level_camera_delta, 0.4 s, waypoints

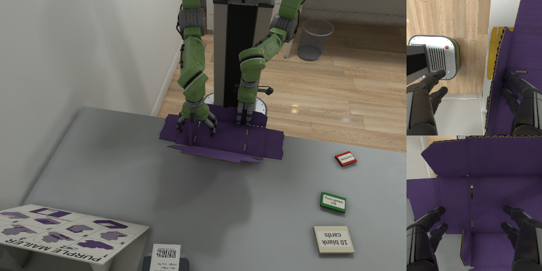R -51 806 596, 0 100 2, 98 1 -20, 106, tips 19 -61 147, 18 61 147, -18 60 146, -18 -61 147. L 141 824 694, 0 100 0, -20 0 -98, 106, tips 18 61 147, 18 -61 147, -18 -61 147, -18 61 147. Base. Camera 1643, -3 82 57, 100 3 0

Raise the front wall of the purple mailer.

R500500500500500500499i500500500m500500500r500501499 L500500516500500500499t500500500i500500500m500500500r500500500 B500500500
